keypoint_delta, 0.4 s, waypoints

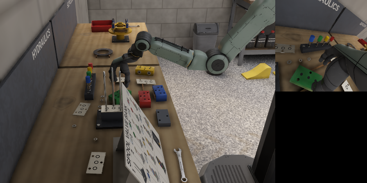R -85 632 1191, -5 99 -10, -70 3 71, 72, tips 19 10 149, 31 101 150, 8 102 150, -13 49 79. Base. Camera 733, 0 50 87, 100 -1 0

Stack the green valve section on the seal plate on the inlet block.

R557539534434465426417458421t500500500i500500500m500500500r500500500 B500500500
